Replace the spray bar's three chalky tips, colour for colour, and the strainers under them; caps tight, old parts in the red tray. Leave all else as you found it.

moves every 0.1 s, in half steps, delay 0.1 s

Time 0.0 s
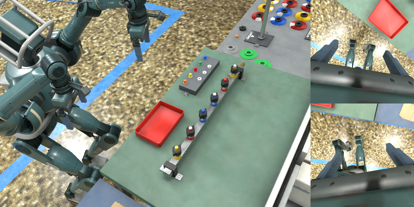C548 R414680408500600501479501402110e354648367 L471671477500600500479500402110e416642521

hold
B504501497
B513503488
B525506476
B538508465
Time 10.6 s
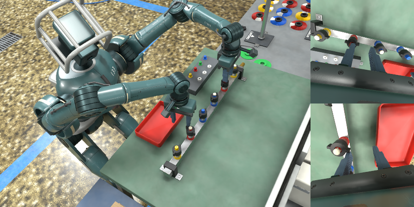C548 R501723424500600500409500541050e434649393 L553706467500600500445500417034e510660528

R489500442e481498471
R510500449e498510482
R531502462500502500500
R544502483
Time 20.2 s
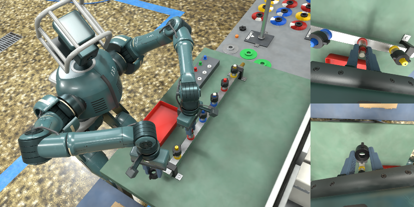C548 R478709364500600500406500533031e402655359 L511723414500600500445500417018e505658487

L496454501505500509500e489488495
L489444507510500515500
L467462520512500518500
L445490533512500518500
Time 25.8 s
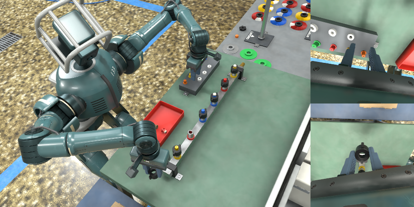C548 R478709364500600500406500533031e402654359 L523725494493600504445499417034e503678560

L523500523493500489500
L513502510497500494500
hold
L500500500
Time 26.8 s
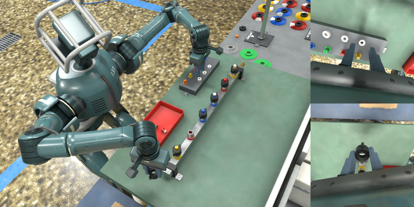C548 R478709364500600500406500533031e402654359 L527726499500600500445500417034e499684566

L500536500
L500538500
L500534500
L500524500
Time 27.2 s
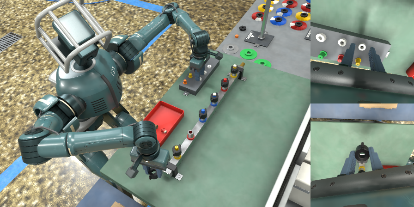C548 R478709364500600500406500533031e402654359 L527734499500600500445500417034e499687567

L500514500
L500506500
hold
hold
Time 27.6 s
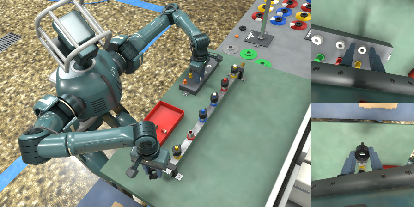C548 R478709364500600500406500533031e402654359 L527737499500600500445500417034e499688568

L500500500500500500481
hold
hold
hold
L500500500500500500494
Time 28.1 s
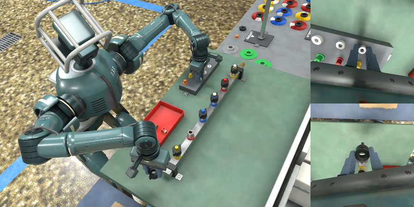C548 R478709364500600500406500533031e402654359 L527737499500600500445500417018e499688568

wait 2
L500486500
L500468500
L499444496
L498424488
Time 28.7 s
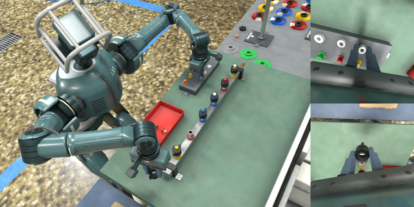C548 R478709364500600500406500533031e402654359 L527733499500600500445500417018e499687567

L491422461
L487432430
R500500498 L483448409
L481464399
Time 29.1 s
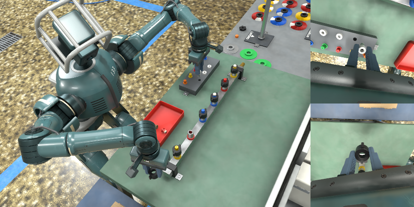C548 R478709364500600500406500533031e402654359 L526717490500600500445500417018e503677560

L479472395e521438412
L477476394e516444409
L477478394e512454405
L479480395e506460402
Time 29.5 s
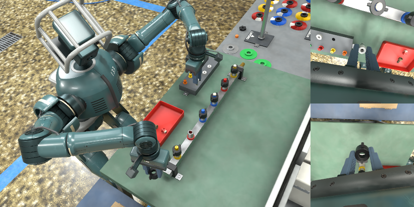C548 R478709364500600500406500533031e402654359 L521710467500600501445500417018e508663540

L481478393
L479478393
L479480393
L479484395e485484397
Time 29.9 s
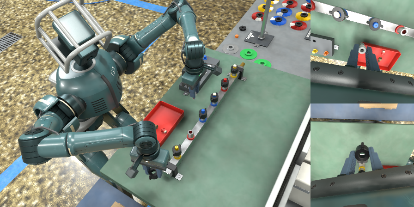C548 R478709364500600500406500533031e402655359 L517705444500600501445500417018e509656517

L479496395e481492399
L480512401e480504403
L486534422
L492550451
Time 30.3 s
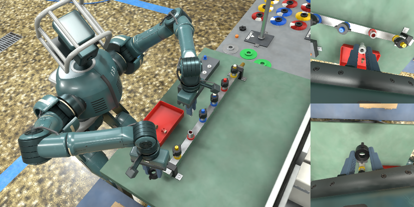C548 R478709364500600500406500533031e402655359 L512704420499600501445500416018e505655494

L497546477
L499530492
L500514498
L500504500
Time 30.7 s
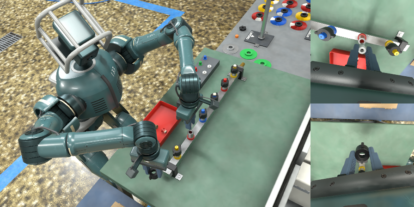C548 R478709364500600500406500533031e402655359 L511713413500600500445500416018e505659488

hold
hold
L502504502
L504512502
L504522502
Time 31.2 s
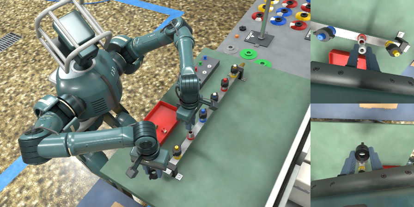C548 R478709364500600500406500533031e402655359 L511714413500600500445500417018e506659488

L500528500
L500530500
L500528500
L500520500
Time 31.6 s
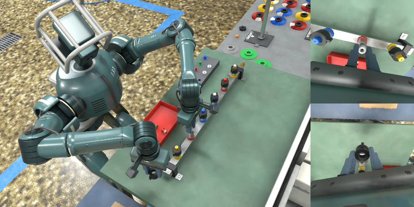C548 R478709364500600500406500533031e402655359 L511720414500600500445500417018e507661488

L500512500
hold
hold
L500502500500500500510
